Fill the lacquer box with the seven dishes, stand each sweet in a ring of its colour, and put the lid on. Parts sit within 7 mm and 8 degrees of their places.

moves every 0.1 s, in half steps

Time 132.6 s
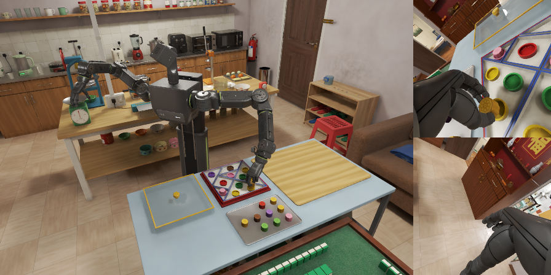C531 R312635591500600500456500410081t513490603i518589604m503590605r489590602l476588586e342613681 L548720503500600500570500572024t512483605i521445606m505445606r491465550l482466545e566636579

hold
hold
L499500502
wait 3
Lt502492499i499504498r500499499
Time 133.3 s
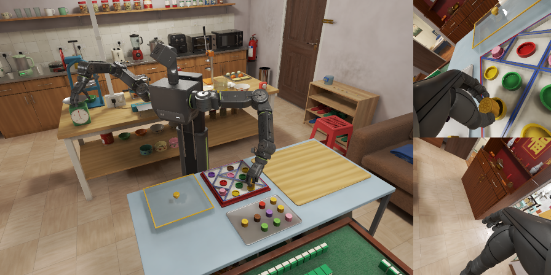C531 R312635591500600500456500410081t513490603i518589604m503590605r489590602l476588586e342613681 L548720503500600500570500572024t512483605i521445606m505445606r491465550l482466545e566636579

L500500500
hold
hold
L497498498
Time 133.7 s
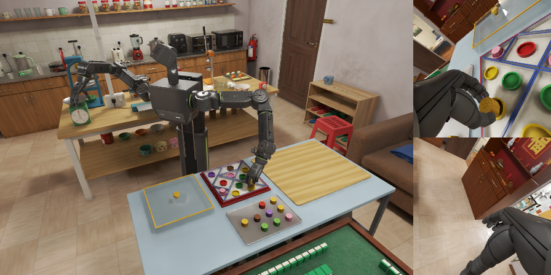C531 R312635591500600500456500410081t513490603i518589604m503590605r489590602l476588586e342613681 L548720503500600500570500572024t513483605i520445605m505445606r491465550l482466545e566636579

L494500498
L494502498
L496506500
L498512499
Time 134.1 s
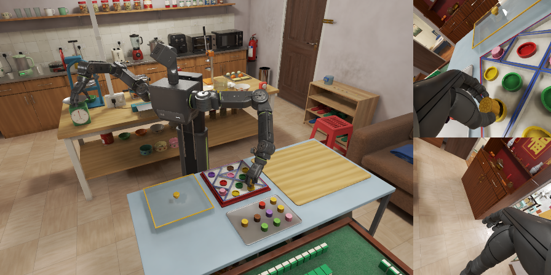C531 R312635591500600500456500410081t513490603i518589604m503590605r489590602l476588586e342613681 L548721503500600500570500572024t513483605i520445605m505445606r491465550l482466545e566636579

L498518499t499492499
L500520500
L500520500
L500514500
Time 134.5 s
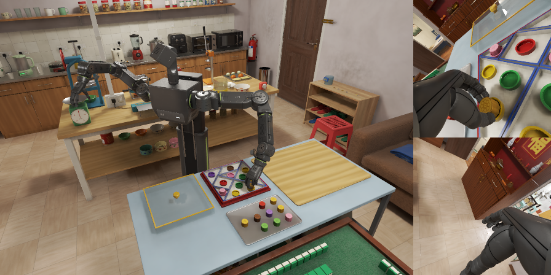C531 R312635591500600500456500410081t513490603i518589604m503590605r489590602l476588586e342613681 L548724503500600500570500572024t512483605i520445605m505445606r491465550l482466545e566638577

hold
hold
hold
hold
Lt501496499i500502499m500502499
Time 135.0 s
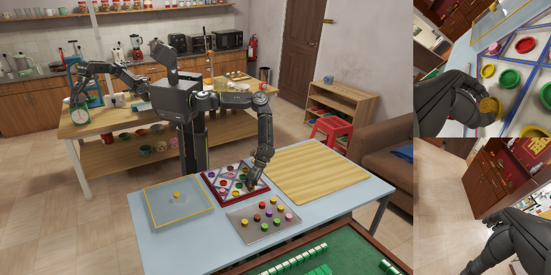C531 R312635591500600500456500410081t513490603i518589604m503590605r489590602l476588586e342613681 L547725502500600500570500572024t512483605i520445605m505445606r491465550l482466545e566638577

L499498502t501500500i500501500m500501500
Lt500501500i500499500m500499500
L499496502t500501500i500498500m500498500
L500492500t499502500i500497500m500497500
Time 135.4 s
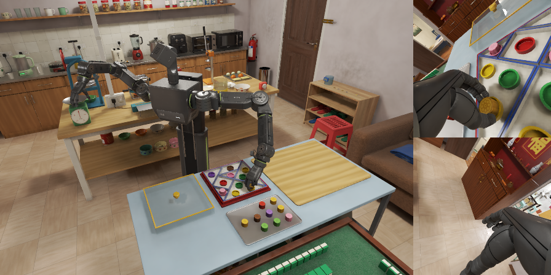C531 R312635591500600500456500410081t513490603i518589604m503590605r489590602l476588586e342613681 L547725502500600500570500572027t512484605i520444605m505444606r491465550l482466545e566638577

L500486500t500503500i500497500m500497500
L503476495500498500500t500507500i500491501m500490500r500500502l500500501
L505468484500494500500t500510499i500487500m500486499l500501503
L514472459500486500500t500506500
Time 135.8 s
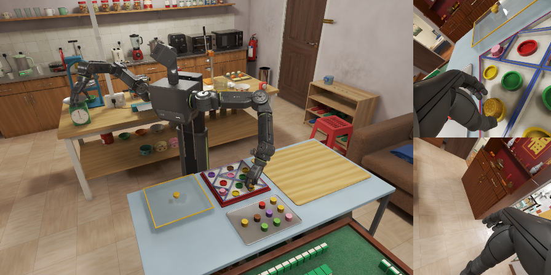C531 R312635591500600500456500410081t513490603i518589604m503590605r489590602l476588586e342613681 L548722502500600500569500572043t512491605i521435606m505435606r491465551l482466546e566637578

L522482431500476500500m500494500r500500502l501501502
L533494400500466500500t501500500i499497500l501501502
L538502380498460499500r500500502l500500501
L539514378498460499500l500500501
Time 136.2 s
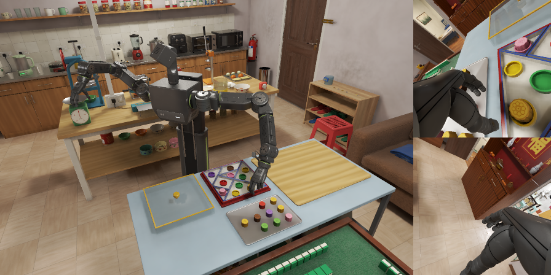C531 R312635591500600500456500410081t513490603i518589604m503590605r489590602l476588586e342613681 L552720489500600501557500582052t513493605i520428605m505428606r491465553l482467549e565637569

L535520389498462499500l500500501
L526520417498472499500r500501501
L517514447498480499500
L510508473
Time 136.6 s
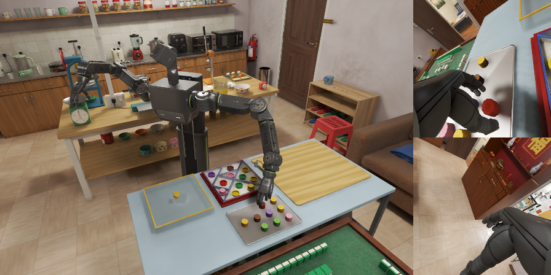C531 R312635591500600500456500410081t513490603i518589604m503590605r489590602l476588586e342613681 L557723474499600501543500590052t513493605i520428605m505428606r491465555l482467550e561640556

Lr500501501
hold
hold
hold
L499508502t500495500i500505500m500505500
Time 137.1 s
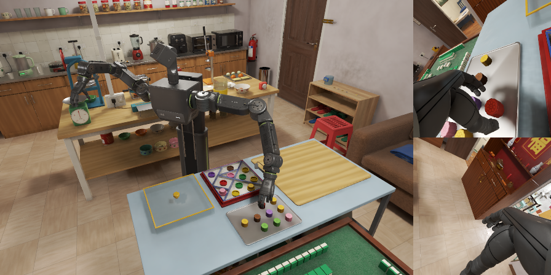C531 R312635591500600500456500410081t513490603i518589604m503590605r489590602l476588586e342613681 L557723473500600500541500591052t513493605i520428605m505428606r492466555l482467550e560640555

L499514502
L499522502t500495500i500505500m500505500
L499524502t500496500i500505500m500506500
L501518503t500496500i500505500m500506500
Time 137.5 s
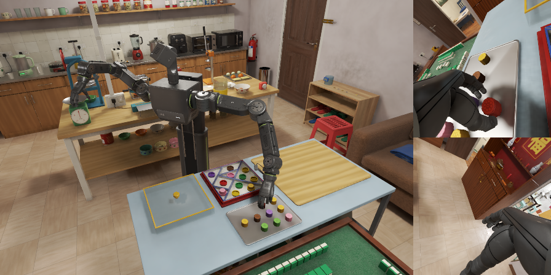C531 R312635591500600500456500410081t513490603i518589604m503590605r489590602l476588586e342613681 L557726473500600500541500591040t513488605i520434605m505435606r492466555l482467550e560641553

Lt500496500i500505500m500506500
Lt500496500i500505500m500506500
Lt500496500i500505500m500506500
Lt500496500i500505500m500506500
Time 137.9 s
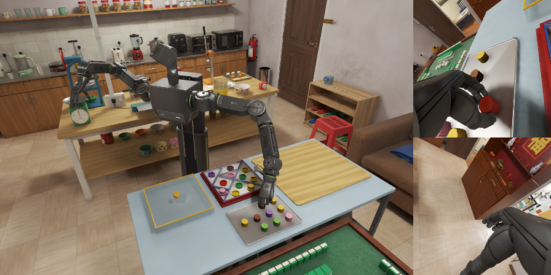C531 R312635591500600500456500410081t513490603i518589604m503590605r489590602l476588586e342613681 L557728473500600500541500591029t513483605i520441605m505443606r492466555l482467550e559641552

Lt500495500i500505500m500506500
Lt499500500i500505500m500501500
Lt500497499i500501499m500502498
Lt500492498i500502499m500504498r500500498l500500498
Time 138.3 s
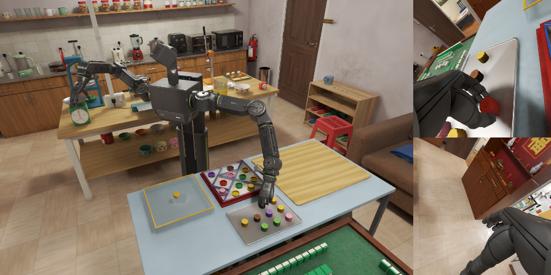C531 R312635591500600500456500410081t513490603i518589604m503590605r489590602l476588586e342613681 L557728473500600500541500591026t513483605i520444606m505445606r492466555l482467550e559641552

L499492502t501492499i500501500m500503499l501500498
L499484502t500494500i500502500r500500497
L499464502t500495499l501499498
L501448503r500499498
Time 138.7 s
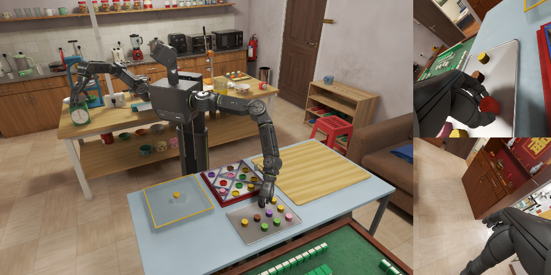C531 R312635591500600500456500410081t513490603i518589604m503590605r489590602l476588586e342613681 L557726473500600500541500591024t513481605i520443606m505445606r492466553l482467548e560641553

L496442507500502500500
L490448512500506500500
L471464531500516500500
L450480549500526500500
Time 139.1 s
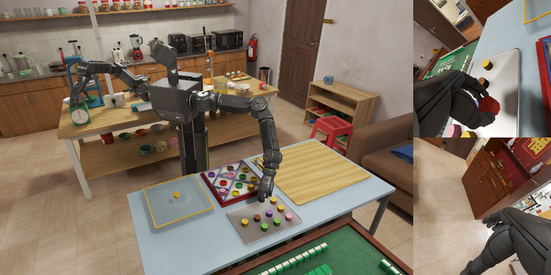C531 R312635591500600500456500410081t513490603i518589604m503590605r489590602l476588586e342613681 L556718474500600500543500590024t513481604i520443606m505445606r492466552l483466547e562638558

L428492568500536500500t501495499i499503499r500500499l500500499
L414496583500544500500t501494499m500504499
L404498591499548502500
L401498596501550503500r500499499l500500499
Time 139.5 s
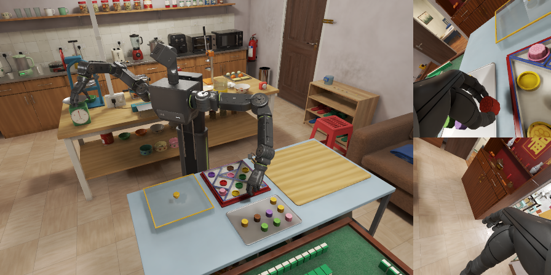C531 R312635591500600500456500410081t513490603i518589604m503590605r489590602l476588586e342613681 L544717485501600500561500579024t513482604i520444605m505446606r492466551l482466546e564636566

L398500597501550503500e510494544
L398500597502550501500e507494538
L398500597502552501500e505496529
L402500594502550501500e504496524
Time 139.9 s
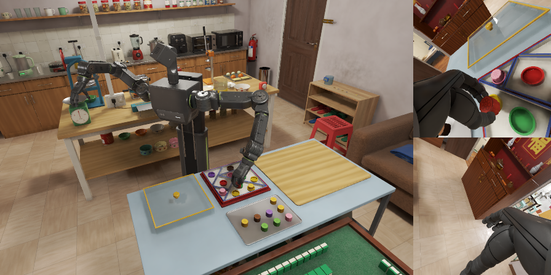C531 R312635591500600500456500410081t513490603i518589604m503590605r489590602l476588586e342613681 L528717500501600500580500560024t513482604i520444605m505446606r492465550l482466545e565635573

L408502589502548501500
L419506579502542501500
L439512558501532503500
L459518538501520503500
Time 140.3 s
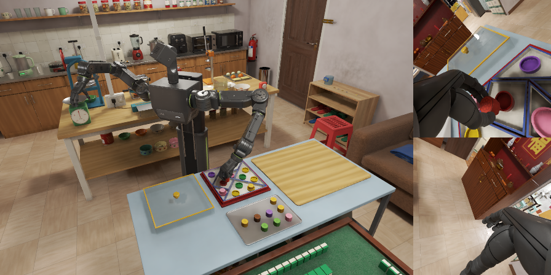C531 R312635591500600500456500410081t513490603i518589604m503590605r489590602l476588586e342612681 L515718512501600500592499540024t513482604i520444605m505446606r492465550l482466545e566634574

L478518519
L490516508
hold
hold
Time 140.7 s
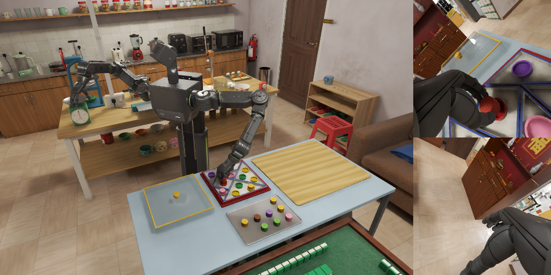C531 R312635591500600500456500410081t513490603i518589604m503590605r489590602l476588586e342612681 L512720515500600500593500536024t513482604i520444605m505446606r492465550l482466545e566635573

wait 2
L499502502
L499506502
L499514502
L500520500
